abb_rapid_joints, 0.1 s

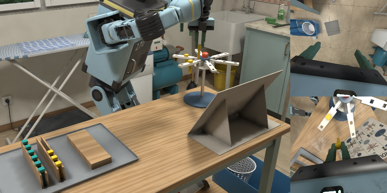R joints 126 32 -83 101 -73 103 -46, 453 -133 355, 0 1 -100, 89 46 0, 17. L joints 112 129 -81 133 -84 99 -126, 162 539 238, 0 0 -100, -77 64 0, 110. Torso joints 459. Base. Camera 856 -1549 770, -39 82 -42, 90 43 0
T_ROB_R: MoveAbsJ [126.3,32.5,-82.5,100.6,-72.8,102.8,-46.2], vmax, fine, tool0;
T_ROB_R: g_MoveTo 16.9;
T_ROB_L: MoveAbsJ [111.9,129.2,-80.6,132.5,-83.6,98.8,-126.3], vmax, fine, tool0;
T_ROB_L: g_MoveTo 110.0;
Set_torso [459.3];
Set_base [0.0,0.0,0.0];

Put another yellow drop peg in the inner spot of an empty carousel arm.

T_ROB_R: MoveAbsJ [124.8,23.5,-83.3,90.9,-76.0,101.6,-50.1], vmax, fine, tool0;
T_ROB_R: g_MoveTo 9.1;
Set_base [0.0,-0.1,0.0];
